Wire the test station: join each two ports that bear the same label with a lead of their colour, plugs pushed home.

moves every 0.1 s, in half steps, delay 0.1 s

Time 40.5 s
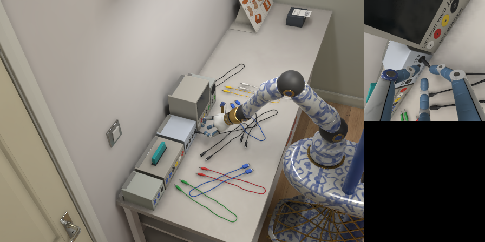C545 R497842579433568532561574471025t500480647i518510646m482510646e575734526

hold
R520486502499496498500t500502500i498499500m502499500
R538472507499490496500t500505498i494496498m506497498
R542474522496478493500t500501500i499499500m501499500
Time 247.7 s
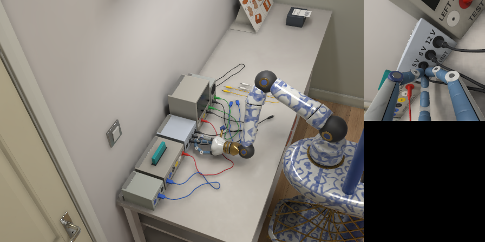C545 R484852566411518543516598492007t500489645i510506645m490507645e563773577

R507496496491500477500t500497501i507504501m495502501
R512486495488500474500i505503501m499500501
R512478495487500472500m501500500
R512474495487500472500m501500500
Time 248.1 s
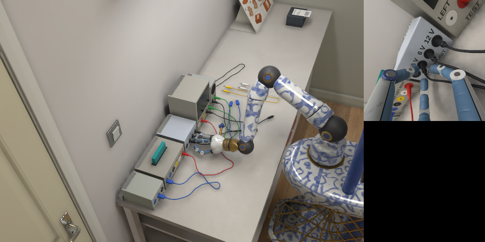C545 R486852565415532541529595486027t500479647i519511647m481510647e568765576

R510472494487500472500
R509474495488498471500i499499500
R509474498488500471500i497498500
R507472496487500472500
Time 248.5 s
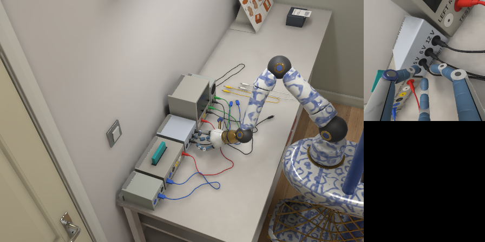C545 R488847564423553537548585478027t500480647i521512647m482510647e576751573

R508474494488500474500
R505482496491500484500
hold
hold
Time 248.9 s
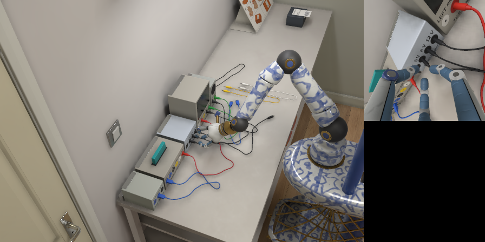C545 R490842563434568532561574471025t500480647i518510647m482510647e582740566

hold
R519486497499504498500t500501499i498499499
R538474499499510498500t500502500m502499500
R548474504499520496500
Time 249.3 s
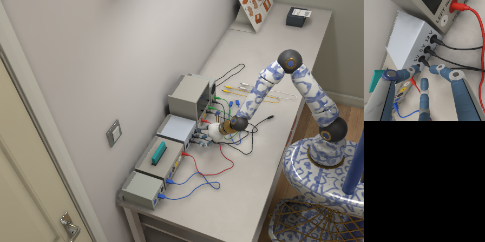C545 R491841563435568532561573470025t500480647i517510647m482510647e584739565

R544484512496530493500t500501500
R541492517496536493500
R542496522496536493500
R543498526494536492500
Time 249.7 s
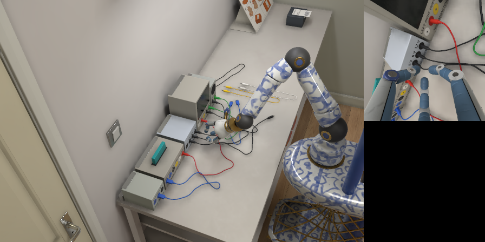C545 R502837565444571542557570457021t500482647i516509646m484509647e588733559

R542498527494538492500
R540500526495538494500
R539500524495536494500
R540500526493536495500
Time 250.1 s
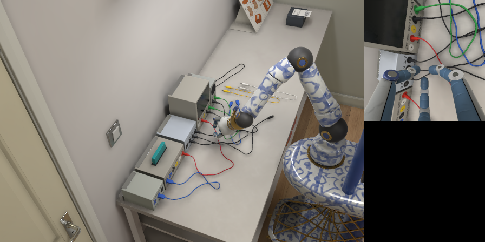C545 R511837571461576552545565439021t500482647i516509646m484509647e590731556

R542498527493536495500
R540498526493536495500
R540500526492536497500
R542500527492536497500
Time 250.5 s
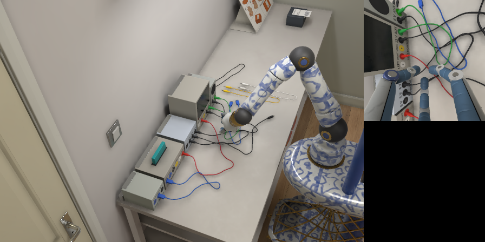C545 R521837576478580556529561426021t500482647i516509646m484509647e591730556

R542500527492536497500
R540500526492536497500
R540498529492536499500
R540498529492536499500
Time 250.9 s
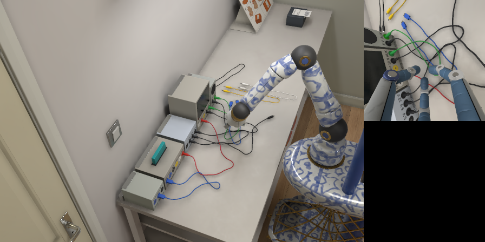C545 R530837582494583555509555417021t500482647i516509646m484509647e593730557

R542500527492536499500
R542502527492536499500
R542500527493536501500e513502518
R540502529493536501500
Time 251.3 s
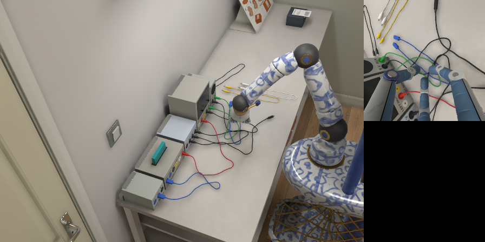C545 R540837588508587549485550414021t500482647i516509646m484509647e596729559

R540504529491536502500
R542504527491536502500
R543504529494536502500
R543506529494536502500
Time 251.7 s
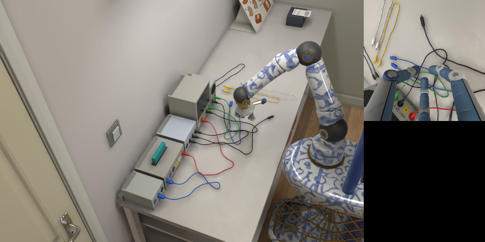C545 R549838594519590540462544419021t500482647i516509646m484509647e599729563

R542508527493536504500
R542510527494536505500
R540512529494536505500
R540516529494536505500
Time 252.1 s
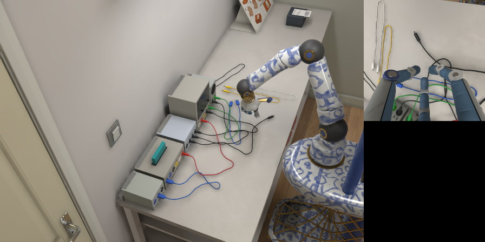C545 R559840599526592529440539430021t500482647i516509646m484509647e603729565

R540518526495534507500
R539520524495534507500
R538522523495534507500
R532530520497528505500
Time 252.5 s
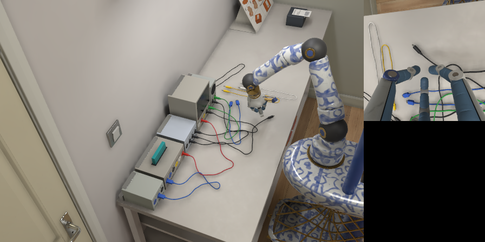C545 R568844605527594518421533448021t500482647i516509646m484509647e606730569

R524532516498520504500
R513520510498510501500
R504506502
hold
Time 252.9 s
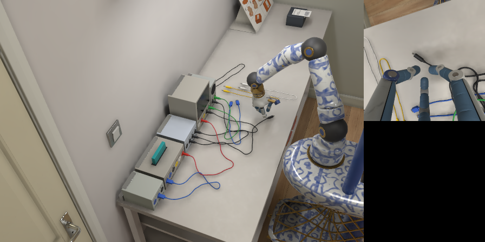C545 R573850608527596512413530460021t500482647i516509646m484509647e607733573

hold
R519520507501502502500
R539540514500504503500e514512522
R537542513500504503500
